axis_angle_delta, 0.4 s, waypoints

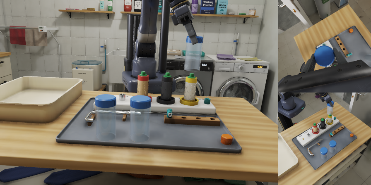R 593 47 276, 23 40 -89, 87 -49 0, 57. Camera 1370 -334 318, -93 22 -28, 22 98 3

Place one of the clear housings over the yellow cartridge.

position: 0.1 -0.1 -5.9; rotation: -0.38 0.63 -0.68 0.8; gripper: 4.7
